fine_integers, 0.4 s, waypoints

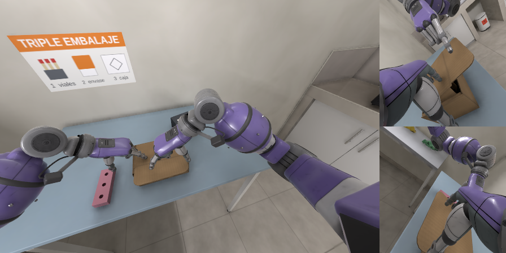R 370 -29 172, 4 4 -100, 4 100 4, 72, tips 15 -12 123, 15 106 123, 6 43 75, -10 40 66. L 440 105 131, 13 -12 -98, -10 99 -14, 68, tips 15 12 123, 16 -98 126, 6 -44 74, -10 -40 66. Base. Camera 140 -24 529, 71 -22 -67, -29 -96 0
37007,-2903,17187,585,30976,559,7159,1472,-1205,12293,1532,10573,12332,594,4334,7478,-1005,4005,6618,43990,10545,13141,-1635,30120,-1963,6801,1482,1206,12257,1589,-9812,12577,625,-4378,7429,-1012,-4038,6594,0,0,0

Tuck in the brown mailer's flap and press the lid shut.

34938,231,12582,51,30342,6,7223,1473,-1213,12291,1529,10576,12330,585,4348,7521,-1007,4005,6628,44375,11340,12217,-2471,29917,1205,6547,1488,1218,12253,1590,-9273,12704,627,-4391,7377,-1009,-4037,6542,-3,16,1
